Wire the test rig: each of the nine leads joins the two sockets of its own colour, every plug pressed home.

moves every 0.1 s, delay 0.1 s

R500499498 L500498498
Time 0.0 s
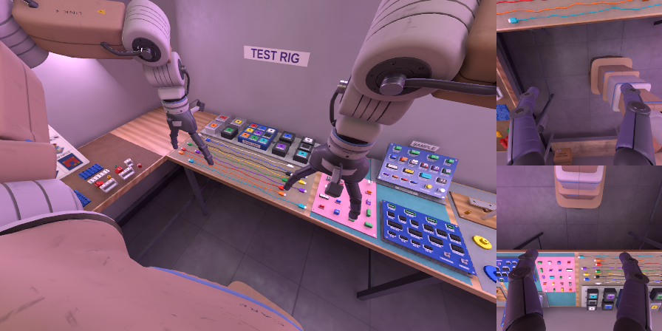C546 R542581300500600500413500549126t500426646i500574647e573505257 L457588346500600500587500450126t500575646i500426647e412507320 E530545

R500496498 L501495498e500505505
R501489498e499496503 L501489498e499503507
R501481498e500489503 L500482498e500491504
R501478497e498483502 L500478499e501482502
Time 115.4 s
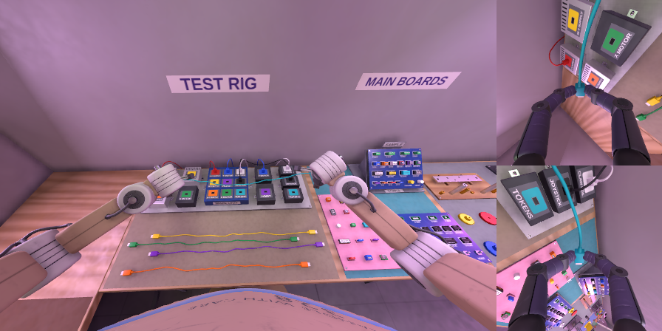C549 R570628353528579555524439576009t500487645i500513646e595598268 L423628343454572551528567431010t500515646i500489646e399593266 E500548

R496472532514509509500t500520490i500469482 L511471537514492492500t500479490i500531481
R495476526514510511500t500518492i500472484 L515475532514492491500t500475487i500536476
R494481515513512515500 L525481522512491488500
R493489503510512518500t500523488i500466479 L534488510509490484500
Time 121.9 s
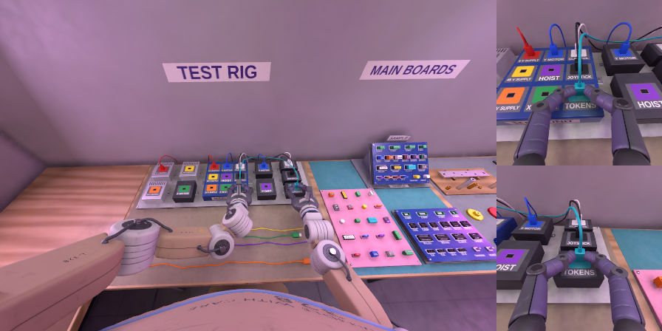C549 R552646349498539592600499502008t500488645i500513645e570613231 L493646349497553585600499504009t500514645i500489645e438596276 E500548

R501506497504500500500 L499504498505500501500
R501506497504500500500 L499504498505500501500
R501505498501500500500
L499503499500500501500
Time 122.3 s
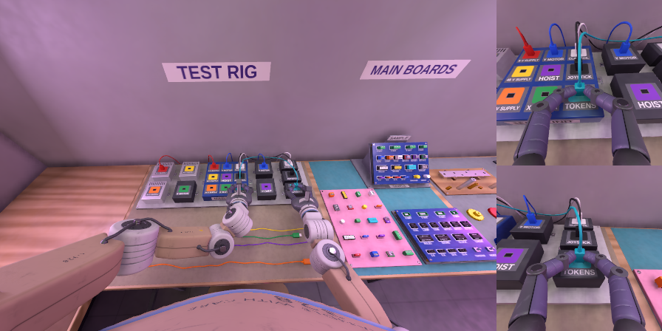C549 R552646349498536593600500502008t500488645i500513645e570613230 L493646348497549587600500504009t500514645i500489645e440596276 E500548

hold
hold
R501507500494500500500 L499505500495500500500
R501508500490500500500 L499505501491500500500
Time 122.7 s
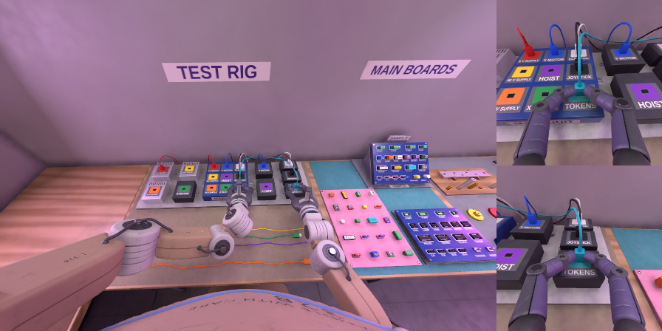C549 R552646349498536593600500502008t500488645i500513645e570613231 L493646349497550587600500504009t500514645i500489645e439596276 E500548

R501509499496500500500 L499506500497500501500
R501509498504500500500t500530482i500458471 L499507499505500501500t500470483i500542469e504500500
R501506498504500500500t500511495i500483493 L499504498505500501500t500489496i500517493
R501502498t500499500i500501500 L499501499t500501500i500499500
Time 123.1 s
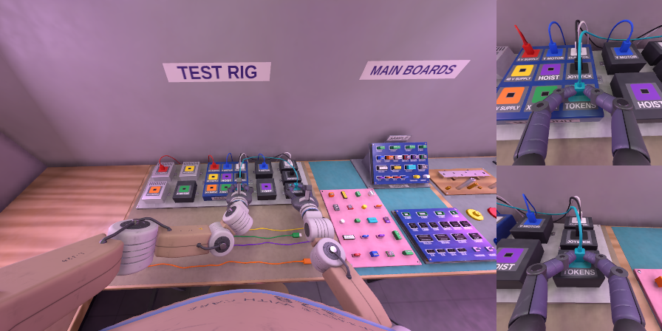C548 R553646349498537593600500502008t500488645i500513645e570613231 L493646349497550586600499504009t500514645i500489645e439596276 E500548

R501501499t500497500i500503500 L499500499t500503500i500497500
R501500498t500496500i500504500 L499499499t500504500i500496500
R500496495 L500497495
R500495491 L500495490
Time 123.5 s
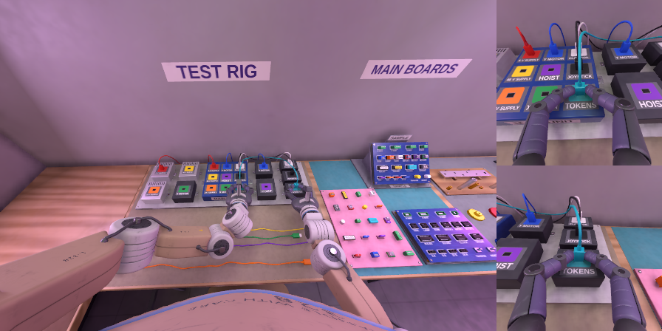C549 R553646348498537593600500502017t500483645i500516646e570613228 L492646347497550587600500504017t500518646i500485646e439596275 E500548

R499494486501500500500 L501494485501500500500i500497500
R499494483t500499500i500502500 L501495483t500501500i500497500
R500495485501501500500t500498501 L501495485
R500497490t500498501i500502501 L500497490i500498501
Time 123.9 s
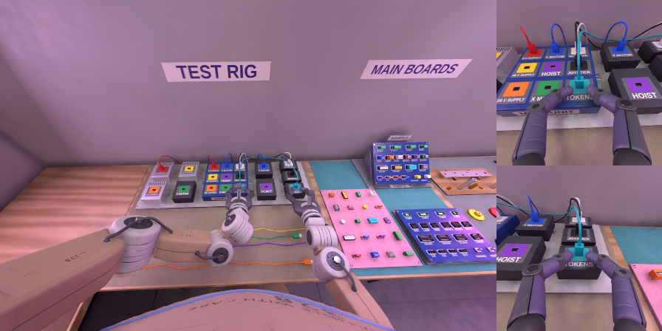C549 R553645342498536593600500502019t500482645i500518646e570612222 L493644342497549587600500503021t500519646i500482646e440595276 E500548

R499498494 L499498494
Rt500499500
Lt500501500
hold
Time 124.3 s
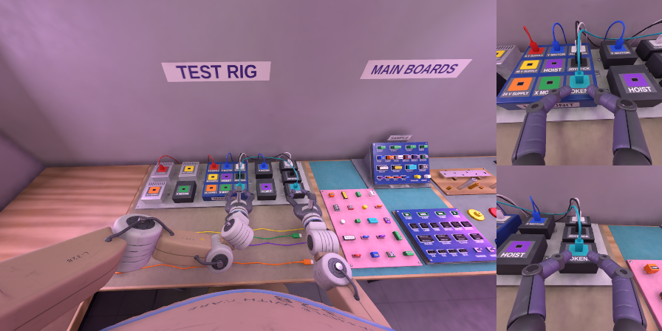C549 R553644340499536593600500501023t500480646i500520647e570612221 L493644340497549587600500504024t500520646i500480647e440595276 E500548

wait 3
R500499499
hold
hold
R499497499 L500496499
R499490499e504491502 L500489499e499490501
R500482499e504482502 L500482499e499481500
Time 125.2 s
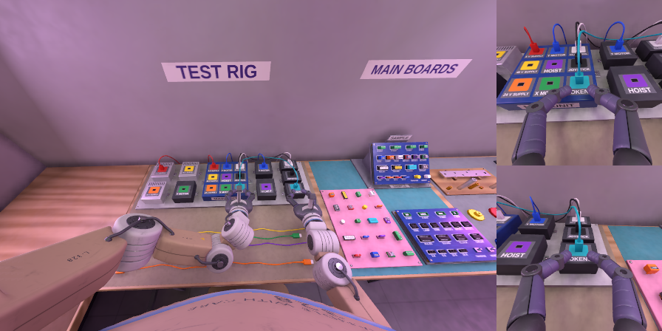C549 R553644340499536593600500501023t500480646i500520647e571612221 L493643340497549587600500504024t500521646i500480647e440595277 E500548

R500477499e501477501 L499478499e499478499
R499480499e500480501 L499480498e499481498
R499485499e500485501 L499485498e499486499
hold
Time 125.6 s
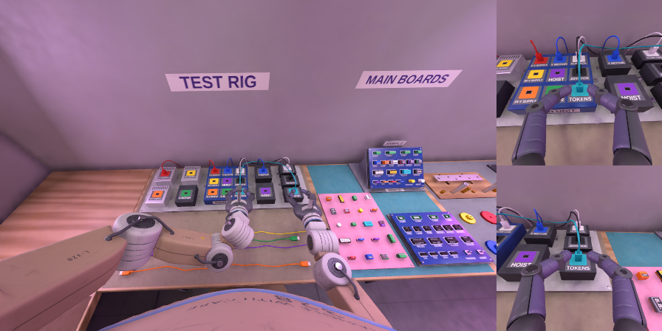C549 R553644340499536593600500501023t500480646i500520647e571612222 L493644340497549587600500504024t500521646i500480647e440595277 E500548

hold
hold
hold
L498498499
R499498498499498498500 L492497497498502502500
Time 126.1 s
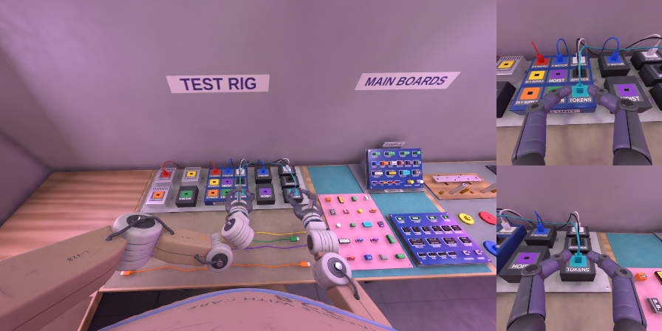C549 R553644340499536593600500501023t500480646i500520647e571612221 L493644340497549587600500504024t500521646i500480647e440595277 E500548

R500497498498497496500 L484497494495504505500
R500496497496496494500 L473498491492507510500
R500496497494494492500 L463499489488509514500
R500496497492492490500 L456498487486511517500
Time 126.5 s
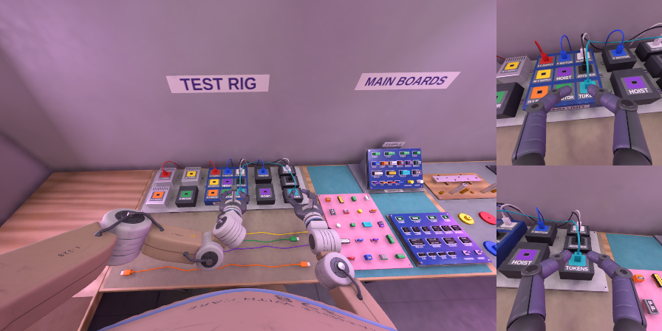C549 R553644340497539592600495505023t500480646i500520647e573612221 L486644338498555583600508497024t500521646i500480647e431593279 E500548

R500495496492492490500 L455497486485512517500
R500495496492492490500 L455497486485512517500
R500496496492492490500 L455497486485512518500
R501496497492492490500 L454497486485512518500
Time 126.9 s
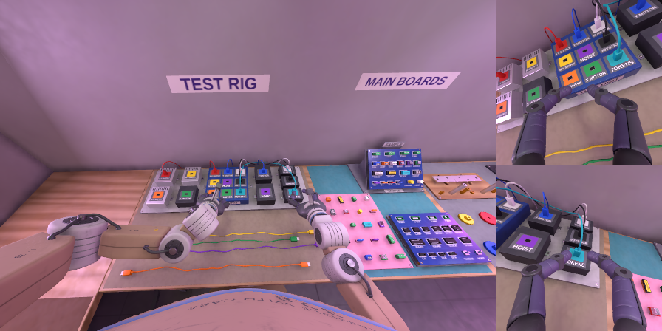C549 R553643338493552585596480520023t500480646i500520647e579612224 L465644331494573568591532473024t500521646i500480647e406595269 E500548

R501495497492492490500 L454498487485512518500
R500496496492493490500 L454498488485512518500
R501496497492493490500 L455498488485511518500
R501496497492492489500 L454498487485511518500
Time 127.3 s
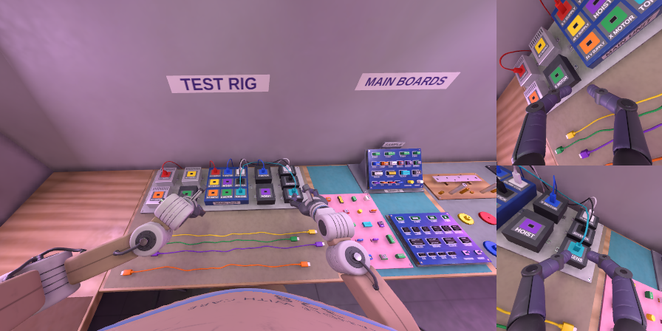C549 R553642337492561579590470533023t500480646i500520647e581612228 L447644326486584553575544451024t500521646i500480647e402600256 E500548

R501496497492492489500 L456498488486511517500
R504499494491492489500 L459500490486510516500
R508502491490491488500 L463501493487509514500
R515507487488489486500 L471502498489506510500
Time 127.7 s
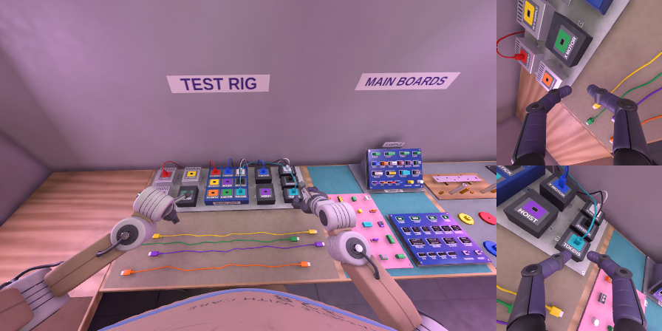C549 R554642335494572569579460547023t500480646i500520647e584612234 L427644320472588537553547429024t500521646i500480647e399601249 E500548

R519512482486488485500 L477504500490504507500
R521515479484488485500 L483506497490503505500
R518515477484487485500 L489508492490504504500
R512513475484486486500 L494510484490507504500
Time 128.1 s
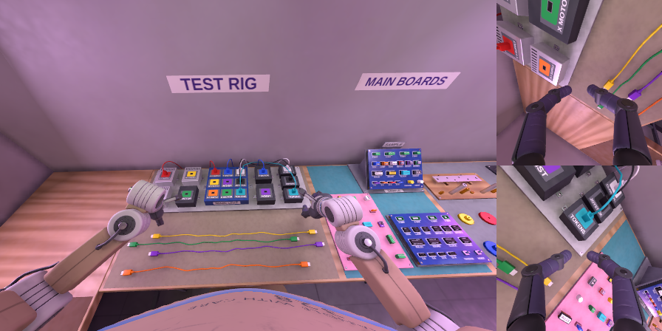C549 R563648327502586551556457571023t500480646i500520647e588611236 L415647318464590523541538417024t500521646i500480647e401603248 E500548

R508512473483486486500 L497512476489509504500
R505511473482485486500 L500512471488510504500
R504511472482485486500 L501513469487510505500
R503511472482486487500 L502514469487510505500
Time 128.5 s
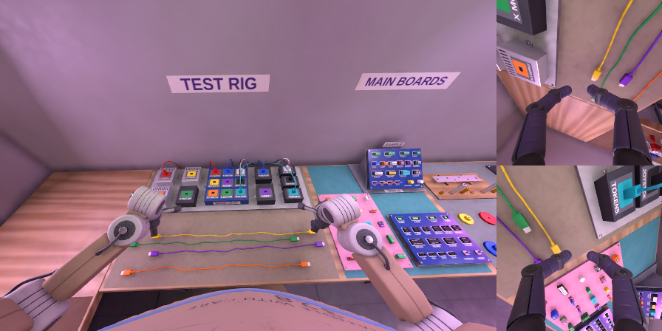C549 R566654315513595529529468590023t500480646i500520647e590610238 L414653307461591513526524407024t500521646i500480647e400604244 E500548

R503510473482486487500 L502513469488510504500
R502510473483486488500 L502513469488511504500
R502509476485487489500 L501512472489509504500
R502508481488490491500 L501509478491507503500
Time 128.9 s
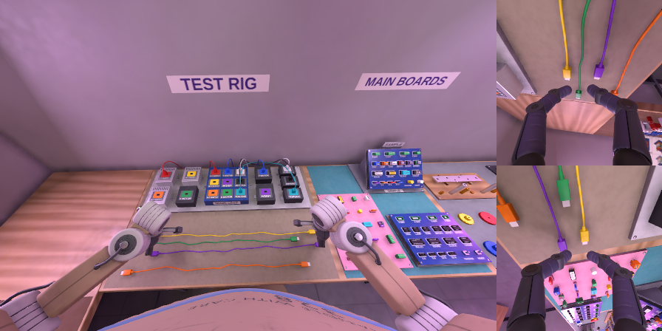C549 R568659303528596509504489599023t500480646i500520647e589610241 L415659294456590503510508401024t500521646i500480647e399604239 E500548

R501505488492494495500 L501505486494504502500
R500501493496497498500 L501502493497502501500
hold
hold
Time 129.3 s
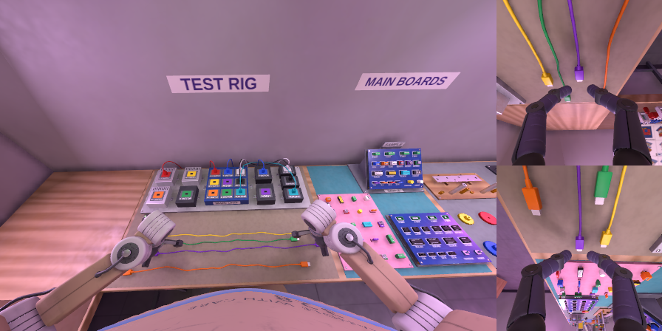C549 R569661298534594502495499600023t500480646i500520647e589610242 L415662289453588499504501400024t500521646i500480647e399604238 E500548

hold
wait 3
L502499500
hold
hold
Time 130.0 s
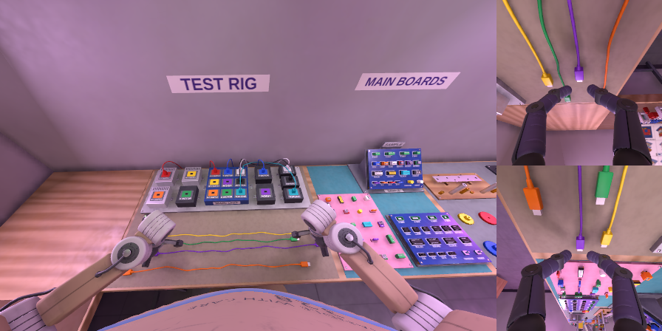C549 R569661298534594502496499600023t500480646i500520647e589610242 L415662289453589498504501400024t500521646i500480647e400604238 E500548

hold
R501502500 L501501499
R501506500499499500500 L502505499
R501510500 L503509500500499500500
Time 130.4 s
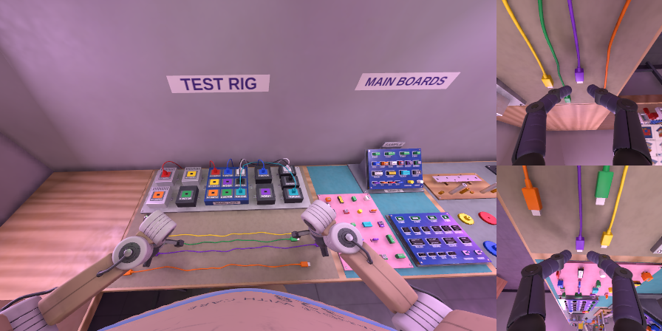C549 R569663298534594502495500600023t500480646i500520647e589610242 L416663289453588498504500400024t500521646i500480647e400605238 E500548

R501513500500499500500 L504511500
R501513500500498500500 L503511499
R501510499 L502509499500500500500
R500506498 L501507499
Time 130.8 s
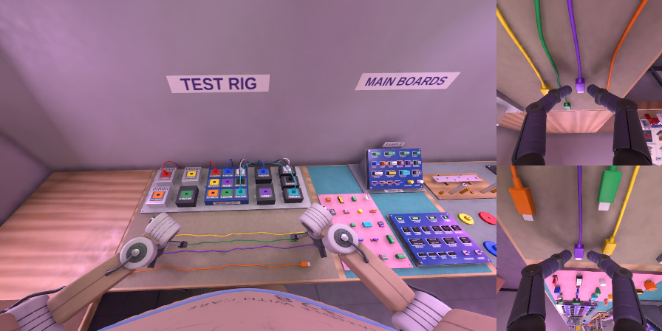C549 R569668298534594502493501600023t500480646i500520647e589610242 L417668289453588497505500400024t500521646i500480647e402605239 E500548

R500503499t500504500i500494500 L501504499t500496501i500505500
R500502499 L500501499
Rt500504501i500494500 L500500499500500501500t500496500i500505500
Rt500504500i500494499 Lt500494500i500506500
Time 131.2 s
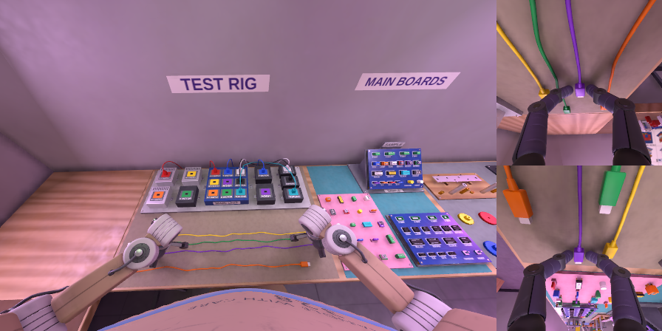C549 R569669299534594502493500600018t500483646i500517647e589610242 L417669290453588497505500400018t500519647i500484647e403606239 E500548

Rt500505500i500493499 L500500500500500499500t500494500i500505500
Rt500506500i500493499 Li500506500
R501500498t500507497i500487495 L499500500501500500500t500490496i500511495
Rt500522488i500465480 L499500500t500474486i500533480
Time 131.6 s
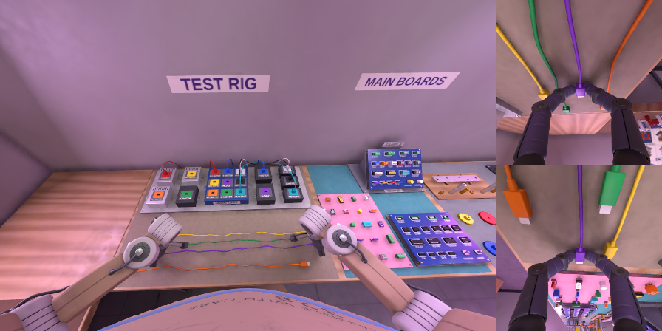C549 R569669299534594503493500600012t500487647i500516647e589610243 L417669290453588497506499400013t500517647i500488647e403606239 E500548

R501499499t500534476i500450460 L499499500t500462474i500548460
R500497499t500538472i500447453 L500496500t500459471i500551453
R500494499t500533477i500451461 L500493499t500465477i500547461
R500490498t500527484i500456470 L500490499t500471483i500542469
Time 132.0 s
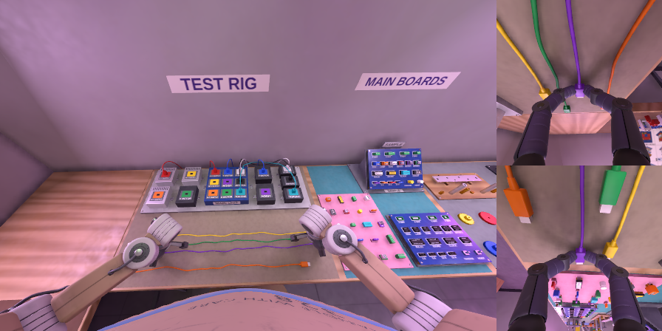C549 R569669298534594502493500600008t500489645i500514646e589610242 L417669290453588497506500400009t500513645i500488646e403606239 E500548

R500488499t500522488i500462477 L500489499t500476488i500536477
R500490499t500516492i500469484 L500490499t500482492i500529484
R500493500 L500493499
R500496500 L501495499
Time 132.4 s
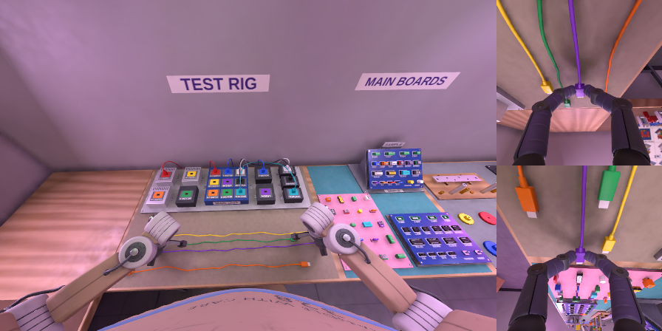C549 R569665298534594502493500600009t500488645i500514646e589610242 L417665290453588498506500400010t500515646i500489646e401605239 E500548

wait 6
R501499499
L500499499
R501499499
hold
hold
R500494505503501500500 L500494506504499500500
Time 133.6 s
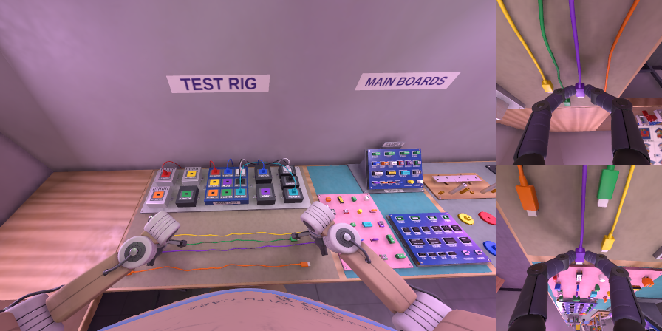C549 R569665299534594502493500600009t500488645i500514646e589610242 L417664289453588497506500400010t500515646i500489646e401605239 E500548

R500489513508501500500 L500489514509499500500
R500483523513501501500 L499483524516499499500
R499477531518501502500 L498477533522498499500
R499472537521501502500 L498472539525497500500
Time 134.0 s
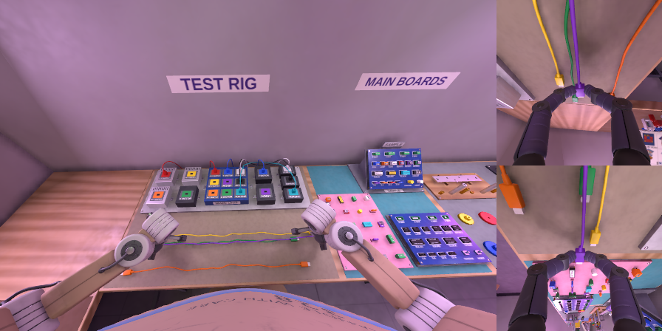C549 R569659307533593515495486599009t500488645i500514646e593608246 L416659298453588512507518402010t500515646i500489646e396601244 E500548

R499471539522502501500t500520490i500467481 L499472540526497500500
R499472540522502502500 L499472541526497499500
R499472540522502502500 L499472542526497499500t500478489i500532481
R499472540521503503500t500524487i500462476 L500472542525497498500
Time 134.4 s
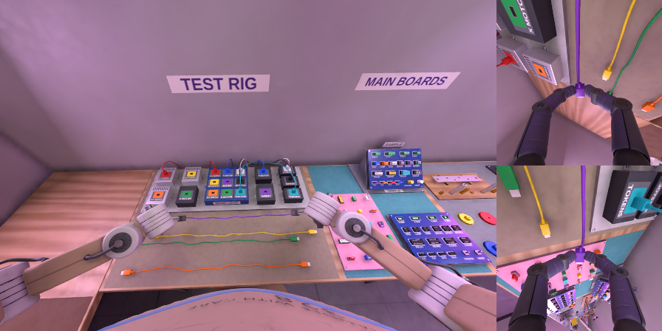C549 R568647325532584544498454589009t500488645i500514646e603600258 L416647317452577543512554417010t500515646i500489646e387590257 E500548

R499473541519504506500t500527484i500457471 L500473543522496496500
R498474542516506508500i500458471 L502474544519495493500
R497474542515507510500t500522489i500465479 L504474545517495492500t500481491i500529483
R497475542514507510500t500524487i500462476 L505475544516495492500t500478489i500532480
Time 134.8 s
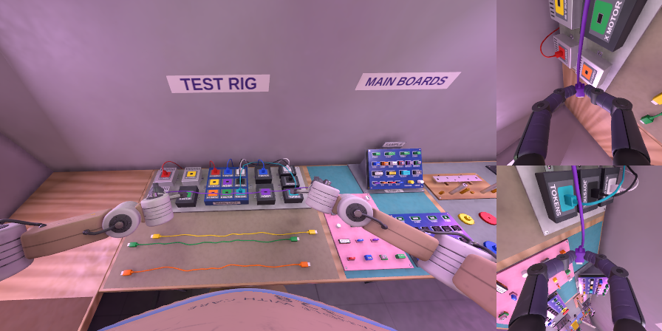C549 R567635344530572562510433573009t500488645i500514646e605592269 L416636337453563562521576439010t500515646i500489646e387581269 E500548

R497474544515508511500t500527484i500458471 L505474546516495491500t500474486i500537475
R496474544515508511500t500531481i500454465 L505475546515495490500t500471483i500541470
R496475542514508511500t500534477i500450459 L505474545515495491500t500467480i500545465
R495475541514508511500t500537474i500448454 L506475544516494491500t500464476i500548458
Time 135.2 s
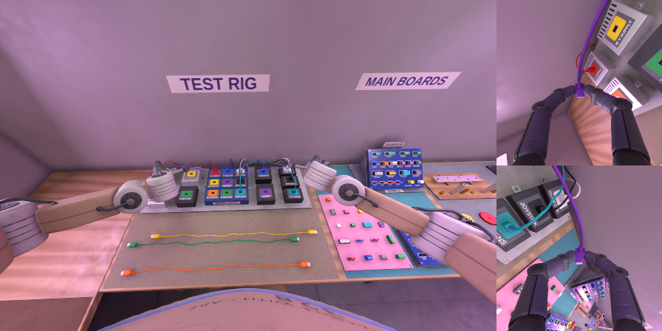C549 R565625364527562573530422555009t500488645i500514646e602586279 L418625358455553572536584460009t500514646i500489646e392576277 E500548

R493477536513508512500 L510477541515494489500t500462473i500551452
R487482523511508514500 L520481530513495486500
R479488507508508515500 L531487517511495484500
R471492491506508517500t500534477i500449457 L542492505509495481500t500464476i500550456
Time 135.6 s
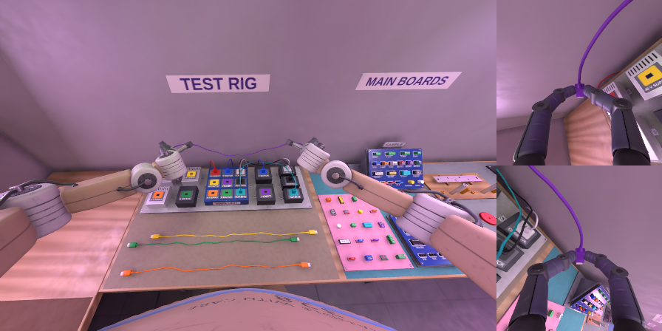C549 R560616377526555580551422537008t500489645i500514646e595583284 L424616374457546578554582481009t500513645i500489646e401576284 E500548

R466497481504508519500t500530482i500454466 L550496497508495479500t500469481i500545464
R466502476503508519500t500525486i500460473 L550501492507496479500t500467480i500547461
R465506474504507519500t500519491i500466481 L550505491506497479500t500472484i500543469
R464511471506506519500t500517492i500470484e493497504 L548511487506497480500t500477488i500536476e524508502
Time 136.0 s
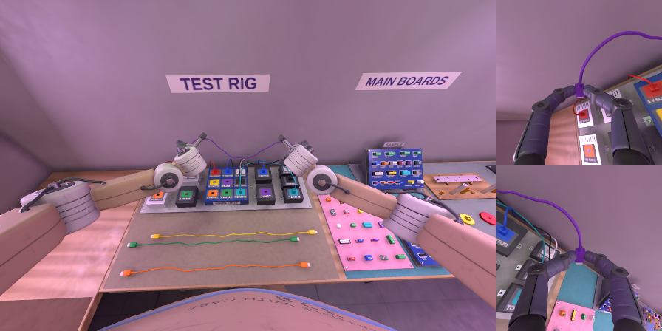C549 R548616371521556580572436526009t500488645i500514646e590585284 L442616374465549580575566493009t500514645i500488646e410579286 E500548

R466517468508505518500e493493507 L544517482505498482500t500482492i500530483
R467521467509504518500t500520490i500467481 L541520480505499483500
R467524467509503518500 L539523479505499483500
R472529471510504518500i500468482 L533527481505499483500
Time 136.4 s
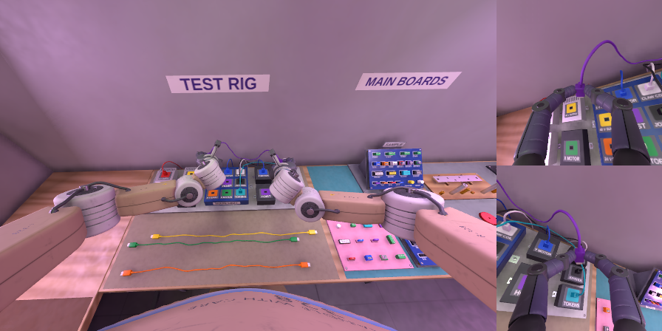C549 R532623358511551585589458514009t500488645i500514646e586582288 L463623368476550583591542501010t500515646i500489646e420582287 E500548

R478534476510504519500t500522489i500465479 L526531485505499483500
R486538484510503519500t500526486i500460474 L517536490505499483500
R492541491509503518500t500530482i500456468e484540464 L510539494505499483500t500478489i500532480
R497534495507503514500t500526486i500460474e488535463 L504532497504499486500t500474486i500537475
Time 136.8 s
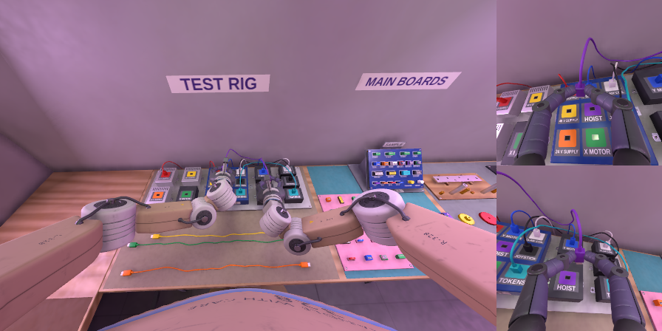C549 R522640348502538592599487504009t500488645i500514646e572592281 L476640362489548587599513505010t500515646i500489646e429592279 E500548

R501524496505502509500t500529482i500456468e491524472 L501521498502500491500t500470484i500541470e507514485
R501511498t500533479i500452462e496511486 L500509499501500496500t500467480i500545464
R501503499500500501500t500532479i500452463 Lt500472485i500540472
R501499499500500501500t500527484i500458471 Lt500478489i500533479
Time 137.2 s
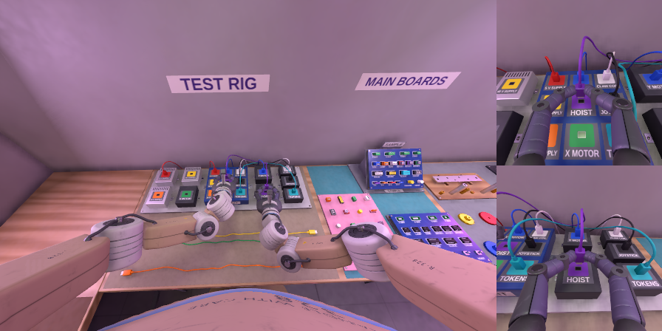C549 R521649348500533594600498501009t500488645i500514646e569598273 L476648362493546588600502507009t500514646i500489646e431596276 E500548

Rt500522489i500464479 Lt500481491i500529483
Rt500517492i500470484
hold
hold
